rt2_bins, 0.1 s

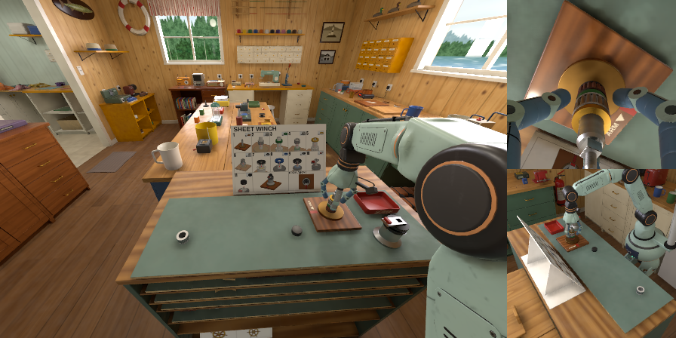R 501 -104 81, 1 -1 -100, -3 100 -1, 50, tips 0 -33 147, 29 16 147, -29 16 147. Base. Head -2 34. Camera 70 207 523, 82 -3 -57, -4 -100 0

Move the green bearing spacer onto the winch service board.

0 128 128 125 128 128 128 166 128 128 128 128 128 128 128 128 128 128 128 128 128 128
